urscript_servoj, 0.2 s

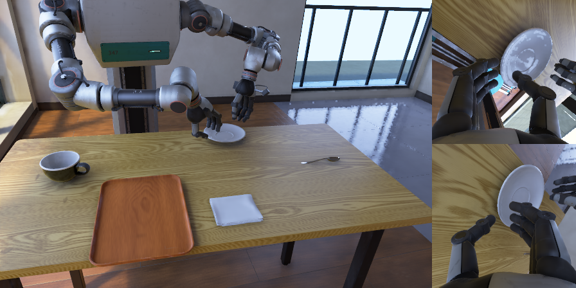R joints 62 0 -74 70 -96 75 125, 464 186 808, -24 47 -85, -37 76 53, 25, tips 0 -24 144, 23 18 146, 0 18 146, -23 18 146. L joints -22 72 9 126 -101 67 -27, 376 338 807, 23 -34 -91, 51 -76 41, 24, tips 0 24 144, 23 -18 146, 0 -18 146, -23 -18 146. Torso joints 624. Base. Camera 1395 -170 1286, -82 34 -47, 36 93 4
servoj([1.0788, 0.0066, -1.2848, 1.2145, -1.6794, 1.3019, 2.1884]) # right
rq_move(205) # right
set_thumb([0.000, -0.024, 0.144]) # right
set_index([0.023, 0.018, 0.146]) # right
set_middle([0.000, 0.018, 0.146]) # right
set_ring([-0.023, 0.018, 0.146]) # right
servoj([-0.3795, 1.2513, 0.1545, 2.1931, -1.7644, 1.1764, -0.4776]) # left
rq_move(206) # left
set_thumb([0.000, 0.024, 0.144]) # left
set_index([0.023, -0.018, 0.146]) # left
set_middle([0.000, -0.018, 0.146]) # left
set_ring([-0.023, -0.018, 0.146]) # left
set_torso([0.624])
set_base([0.000, 0.000, 0.0000])

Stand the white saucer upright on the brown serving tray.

rq_move(219) # right
set_thumb([0.000, -0.016, 0.142]) # right
set_index([0.023, 0.015, 0.145]) # right
set_middle([0.000, 0.015, 0.145]) # right
set_ring([-0.023, 0.015, 0.145]) # right
rq_move(222) # left
set_thumb([0.000, 0.015, 0.142]) # left
set_index([0.023, -0.015, 0.145]) # left
set_middle([0.000, -0.015, 0.145]) # left
set_ring([-0.023, -0.015, 0.145]) # left
set_base([0.000, 0.000, -0.0001])
